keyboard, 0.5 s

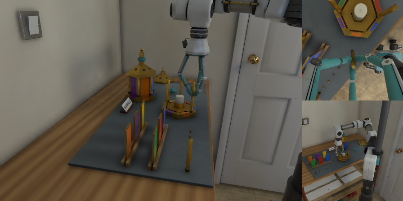R 165 294 794, 0 100 -1, 100 0 -9, 7, tips 0 -9 199, 9 5 199, -9 5 199. Base. Camera 441, 1 38 92, 100 -2 0

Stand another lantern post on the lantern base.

> d10 f10 w54 e3 x7 index 0 1 -1
